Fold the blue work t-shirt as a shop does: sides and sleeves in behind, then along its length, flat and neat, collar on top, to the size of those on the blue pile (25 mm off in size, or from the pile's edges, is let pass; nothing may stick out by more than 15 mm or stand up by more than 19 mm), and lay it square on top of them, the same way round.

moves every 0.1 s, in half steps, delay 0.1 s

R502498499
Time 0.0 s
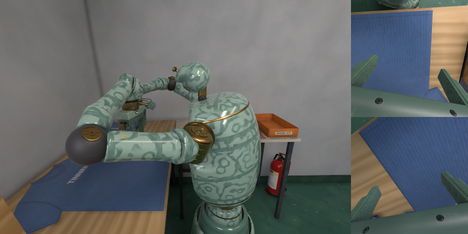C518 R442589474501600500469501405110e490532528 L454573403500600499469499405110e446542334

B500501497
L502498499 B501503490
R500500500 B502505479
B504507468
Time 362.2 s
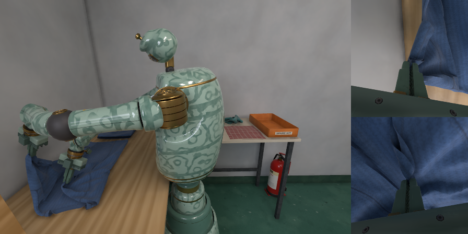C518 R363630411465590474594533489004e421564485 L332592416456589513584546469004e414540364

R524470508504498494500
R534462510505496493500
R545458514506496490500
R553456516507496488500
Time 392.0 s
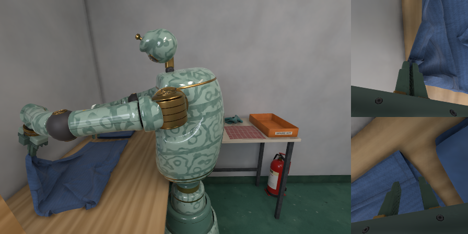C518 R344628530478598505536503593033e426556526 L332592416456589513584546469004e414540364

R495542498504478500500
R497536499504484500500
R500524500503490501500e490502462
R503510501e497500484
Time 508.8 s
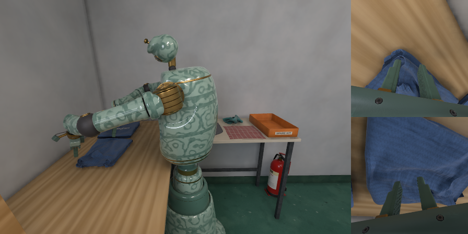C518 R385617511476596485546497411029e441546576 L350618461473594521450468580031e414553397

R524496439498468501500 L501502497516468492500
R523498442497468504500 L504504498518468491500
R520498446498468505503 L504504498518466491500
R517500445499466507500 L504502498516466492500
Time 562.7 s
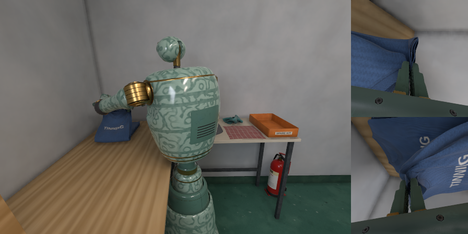C518 R394592582448577537497542409006e494537568 L349592593468560573502423564005e389556483

hold
hold
hold
hold
hold
hold
hold
hold
L502498499500500500500
hold
hold
L500498500
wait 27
R502498504 L502494504502500499500
R502498508 L503490510504500498500
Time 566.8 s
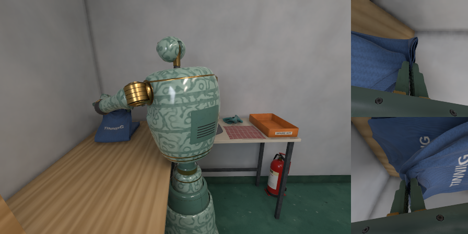C518 R394592582448577538497542409006e494537568 L349592593468560573502423564005e389556483

R503496516502500499500 L503482516506500499500
R502494521 L503476521507500501500
R503494523503500501500 L503472523507500501500
R503494523503500501500 L503474523509500500500
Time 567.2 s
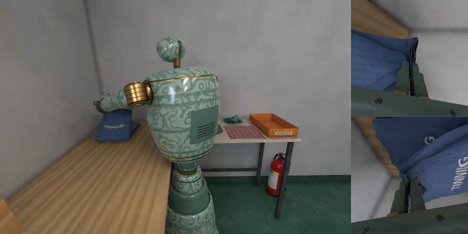C518 R394592586448577538497543410006e494537568 L349588597468558575502421561005e390555486

R503494525504500500500 L504472522509500500500
R503494523 L504474522509500500500
R503496519503500501500 L503478519507500501500
R502496513 L502486513
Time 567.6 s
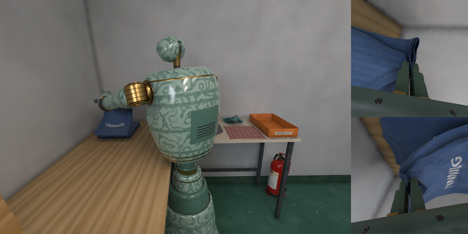C518 R394591591448576540497545411006e494538568 L350583602469554578502418557005e392553489

R501496506 L503492505
hold
hold
L499498498
hold
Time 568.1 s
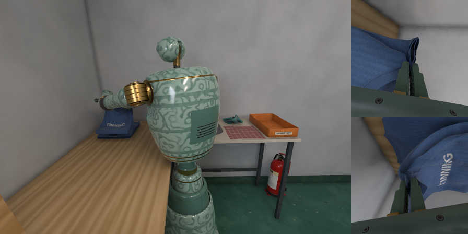C518 R394591592448575540497545411006e495538569 L350582603468553579502417556005e393552491

hold
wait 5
R508498498 L508496498
R517496498501500497500 L516496497
R521494498 L520496495
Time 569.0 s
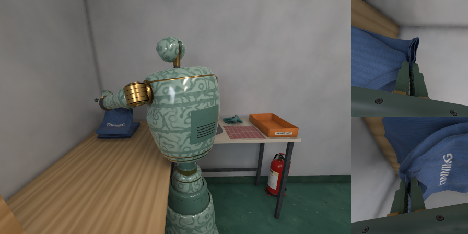C518 R395591592448576540497545411006e495538569 L351582603468553579502417556005e393552491

R519492497 L520496495502500499500
R520494499499502498500 L520498495
R517494498e512486510 L519498497
R513496500 L513496498
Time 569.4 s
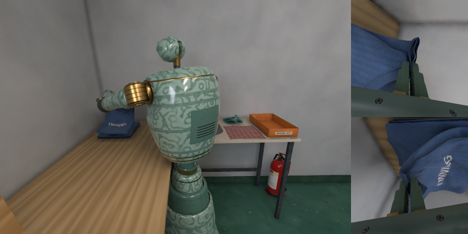C518 R399590592450576540497545411006e498536572 L355581602468553579501417556005e391554488

R506496499
hold
hold
hold
hold
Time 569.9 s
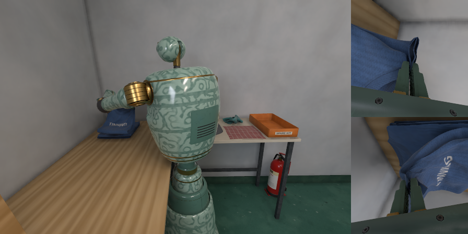C518 R400589592450577540497545411006e499535573 L356581602468553579501417556005e391554487

hold
R500492496 L502492495
R499484489 L501486488
R499474480498500501500 L498476479
R500466473495498503500 L499466471
R502456468495498503500 L499458462500500500500
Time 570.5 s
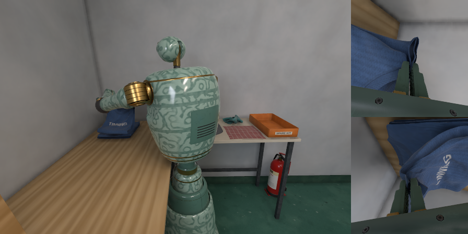C518 R400587590450577540497545411006e499533573 L356579600468553579502417556005e389554485

R501452462494500501500 L501452457
R499450458494500501500 L499450453
R498452456492500502500 L498452452500500500500
R498452456493498504500 L498454452e472474453
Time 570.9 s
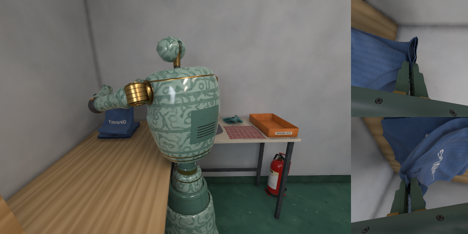C518 R400577583448578536497541409006e500528573 L355570591468553579502417556005e383551476

R500454455493498504500 L500456451497500499500e475474454
R499454453492500502500 L499456449
R499458453492500502500 L498460447
R499458453492498502500 L498458445
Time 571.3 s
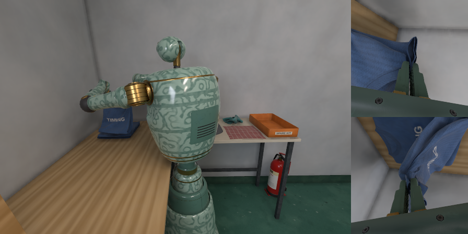C518 R399568574447579531497535406006e500523572 L355561581468554578502418557005e378547466

R500460451490498503500 L499460445502502499500
R500462451488500504500 L499462445
R498464450487500502500e494474487 L499464445499504498500
R499464449487498502500 L498464443
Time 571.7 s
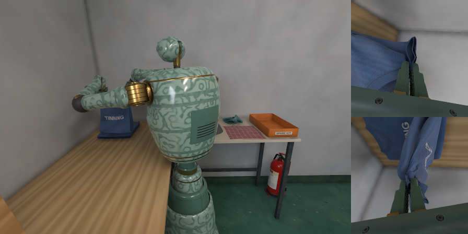C518 R399560564445580526497529404006e499518571 L354553570469554578502418557005e374544456

R499466449488498504500 L498466443501502497500
R499472453490500503500 L501472448
R498476461492500502500 L501478457
R499482471494500501500 L499484467500502500500
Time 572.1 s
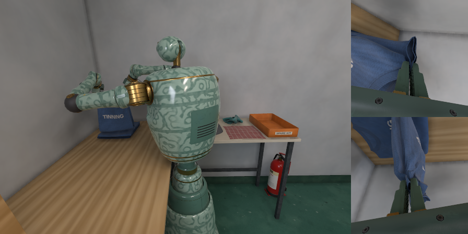C518 R398553554444580519497521402006e497514568 L354546558471554579501418557005e373541445

R502488481 L500488478
R502494490498498501500
L501496497
hold
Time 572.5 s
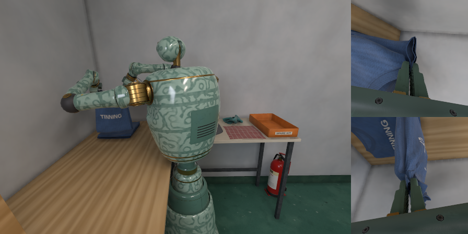C518 R398550549443581516497518402006e497512567 L353544553471554579502418557005e373540441

hold
hold
hold
hold
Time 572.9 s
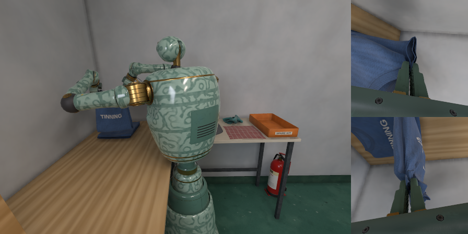C518 R398551549443581516497518402006e497512567 L353544553471554579502418557005e373540441

hold
hold
hold
hold
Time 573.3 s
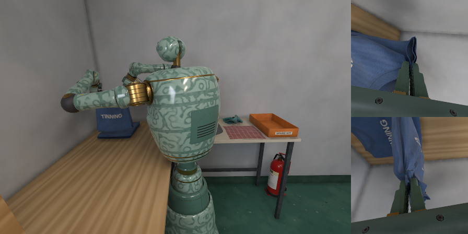C518 R398551549443581516497518402006e497512567 L353544553471554579502418557005e373540441

hold
hold
hold
hold
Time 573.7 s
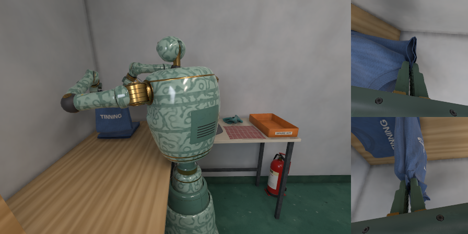C518 R398551549443581516497518402006e497512567 L353544553471554579502418557005e373540441

hold
hold
hold
hold
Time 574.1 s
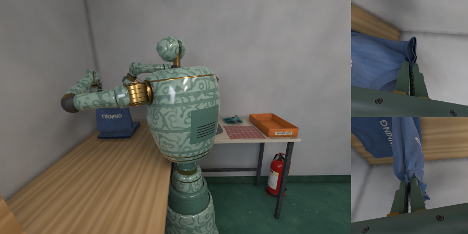C518 R398551549443581516497518402006e497512567 L353544553471554579502418557005e373540441

R501498493 L501498493
R500498487498500501500 L502498486
R500498478496500502500 L502498477499500498500
R501500470495500503500 L501500470
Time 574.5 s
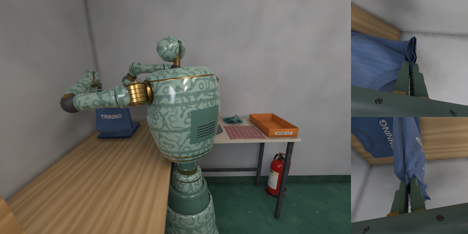C518 R398551548443581516497517402006e497512567 L353544552471554579502418557005e373540440

R500502464494500501500 L500502464499502498500
R501502462492500502500 L500506460
R500504464492500502500 L500508460497502499500
R501510466494500501500 L501512466
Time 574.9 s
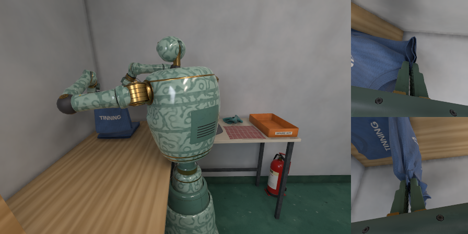C518 R398551542442581512497513401006e495512566 L353545545473555579502418558005e373539433

R500522469496500500490 L501522470496502500500
R500532473496500500500 L500532473495502498500
R500538482 L501538479
R502540490 L502540490497502499500
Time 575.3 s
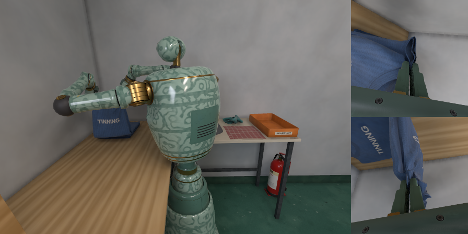C518 R398555535442581509497509400005e494514565 L353550538474558577502420560005e374539426

R501538502 L502540504
R501536511504500500500 L500538513498500501500
R503536519506500499500 L501536520498498501500
R503534521508500498500 L501536524498498501500
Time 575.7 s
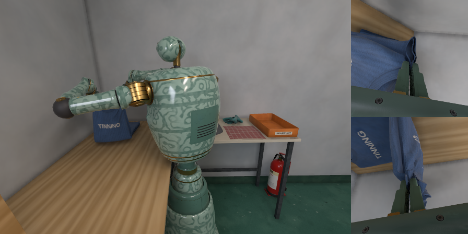C518 R398563535442581509497509400005e493519565 L353558538475559576502421562005e375542425

R502532521507500496500 L502534526498498501500
R501530524508500498500 L503530528499498503500
R501526524506500499500 L501528529e497508526
R503524525506502499500 L501526529
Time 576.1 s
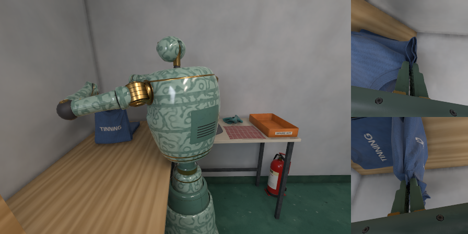C518 R398571539443581514497515401005e493522566 L353566544473560575502422563005e374545430

R503522528508502498500 L502524530498498501500
R501520529510500497500 L503524532
R501520529508500498500 L502522535
R502522530508500498500 L503522537501498502500
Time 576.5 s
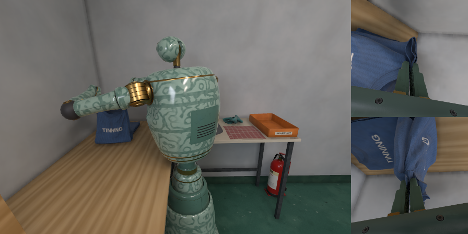C518 R398576545444581519497520402005e493524567 L353571551472561574502423564005e374547437

R503520532508500498500 L503522537
R503518532508502498500 L501522538499498503500
R502516530508502498500e500498500 L501518538
R502516530508500498500e501502502 L501516538
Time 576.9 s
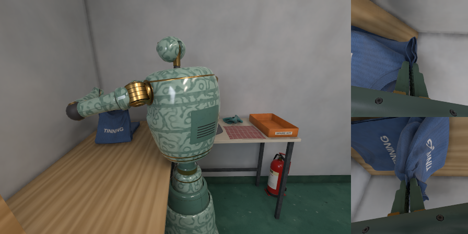C518 R398580552446581523497526403005e494527568 L353576558471561574502423564005e375551445

R502514530508500498500 L503516537501498502500
R503516532508500498500 L503518537
R503514532506500499500 L503518537
R503514532506500499500 L501516538
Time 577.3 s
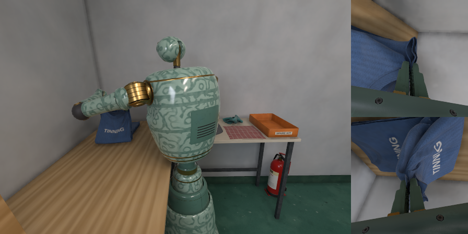C518 R398584558447580528497531405005e495528568 L354580566469561573502423564005e376553453

R502512535506502499500 L501516538
R501512533508502498500 L501514538
R502512535508500498500 L501514538501498502500
R503512532508500498500 L502514539
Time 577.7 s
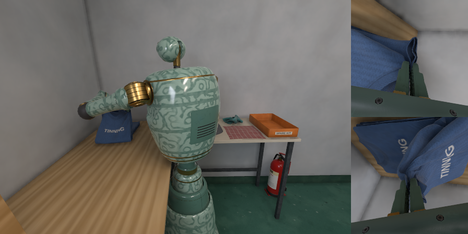C518 R398587566448579532497535407005e495530569 L354584575469561573502423564005e378555461

R503512534506502499500 L502514539
R502510535506502499500 L502512539
R503508532506500499500 L501508533
R502506526 L501506529
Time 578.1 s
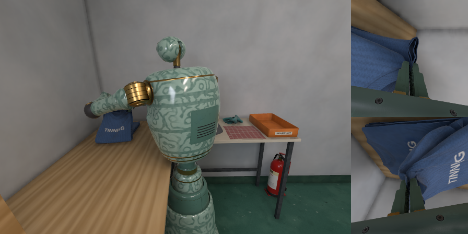C518 R398590573449578536497540408005e496532570 L354587583469561573502423564005e382557470

R502504517504500498500 L501504520
R502500513 L500502513
L499500507
L501498502
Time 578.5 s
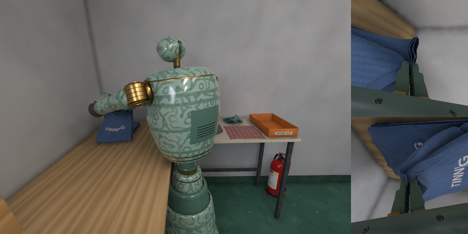C518 R399591577450578537498542409005e496533570 L354589588468560573502423564005e384557475

hold
hold
hold
hold
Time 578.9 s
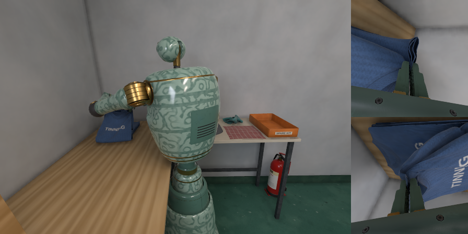C518 R399591577450578537497542409005e496533570 L354589588468560573502423564005e384557476

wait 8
R500500504503500501500 L503496505
R501500511 L502492513503498501500
R503498519 L501488520504498500500
R502496526503500501500 L502486526507500501500
R503498528504500500500 L503486530507500501500
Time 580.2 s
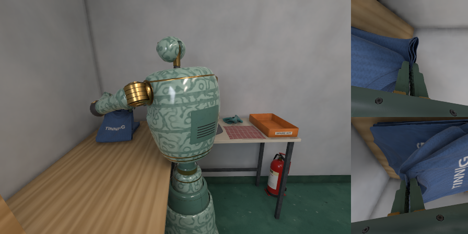C518 R399591579450577538497543410005e497534570 L354588590468559574501422563005e385556478

R503498528 L502486530507500501500
R501498529 L502484530507500501500
R500498527503500501500 L503484530507500501500
R501498520 L502486521506500499500
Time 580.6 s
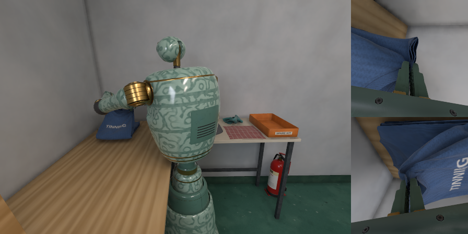C518 R399591586450577539497544410005e497534571 L354585597468556576502420560005e389556483

R502498513 L501490515
R501498506502500499500 L501494506
hold
hold
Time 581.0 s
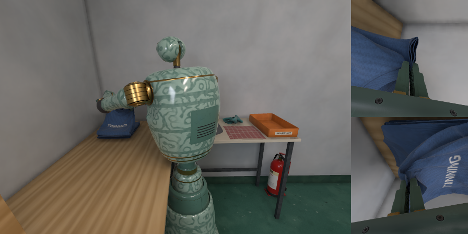C518 R399591589450576540497545411005e498535571 L355583600468554578502418558005e391555487

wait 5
R502498499
hold
R501500502 L501498502
R501502506 L501500506
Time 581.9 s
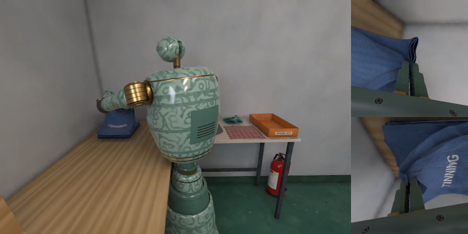C518 R399591589450576540497545411005e498535571 L355583600468554578502418558005e391555487

R502506513 L504502512503500501500
R502510521503500501500 L504506518
R503516528 L505510520504500500500
R503520530503500501500e497508499 L504512513
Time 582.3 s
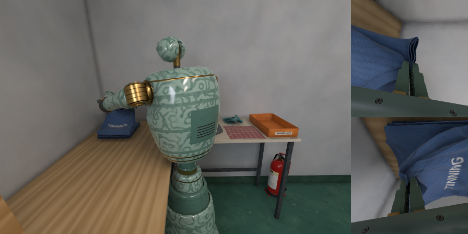C518 R399593592450576541497546411005e498536571 L355585603468553578502418557005e393555489

R503524528504500500500 L504516507504500500500
R503526523 L502518504
R502528521503500501500 L503520501504500500500
R503528521 L503522501504500500500
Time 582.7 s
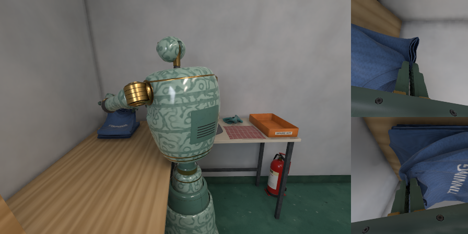C518 R399599598450575542497548412005e497539571 L356588605468552580502416555005e395556492

R503526514502498504500 L502520499
R503520510 L502514499503500501500
R503510505 L502508499
R501504502502500499500
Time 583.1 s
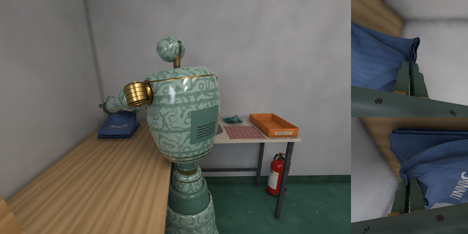C518 R399604601448574542497548412005e498543571 L356592605468550581502415553005e396558492

hold
hold
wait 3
R502496499
hold
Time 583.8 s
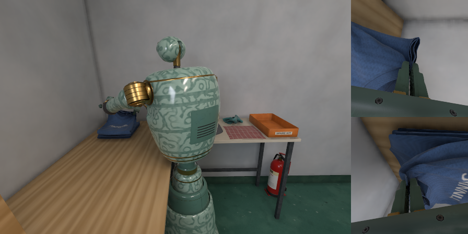C518 R399604601448574543498549413005e497543570 L356592605468550581502415553005e397559492

hold
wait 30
R502504504498500501500 L502502499
R501512506 L502506499
R501522511497498504500 L504514500
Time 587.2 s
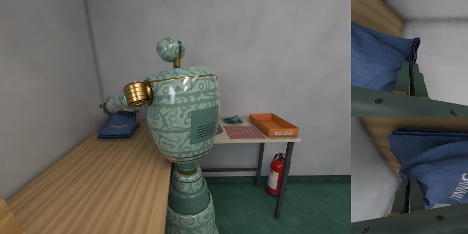C518 R400605602448574542497548412005e498543570 L356593605468550581502415553005e397559492

R502528513496498504500 L504518500
R503532516494498505500 L504520500502502499500
R502532517492498506500 L504522500
R502532517492498506500 L504522498
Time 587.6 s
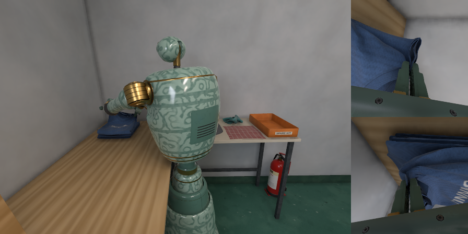C518 R400611605445574538497544410005e498548570 L357597605469550581502415553005e398560492

R503530516494498505500 L505520497499500498500
R504524512496498504500 L504516498
R502516508 L502510499
R502508504498500501500 L502504499
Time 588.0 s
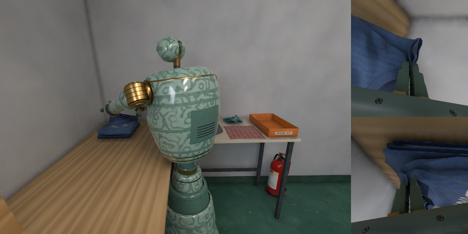C518 R400617608442574534497540408005e498553568 L357601605469550581501415553005e400562493

hold
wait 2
R500498500
hold
hold
